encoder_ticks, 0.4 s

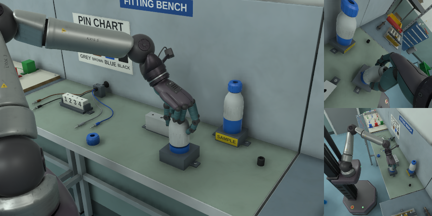R joints -74 53 -81 104 22 52 62, 506 45 113, 0 1 -100, 36 -93 -1, 52, tips 15 9 124, 24 75 125, 6 76 126, -10 43 56, -22 42 51. Torso joints 591. Base. Camera -33 -617 604, 52 72 -45, 80 -59 -3
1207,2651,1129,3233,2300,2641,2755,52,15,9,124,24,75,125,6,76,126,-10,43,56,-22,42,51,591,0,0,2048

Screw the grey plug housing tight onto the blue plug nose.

1394,2809,1115,2975,2394,3143,3243,37,15,16,124,24,72,125,6,71,125,-10,43,55,-21,42,51,591,0,0,2048
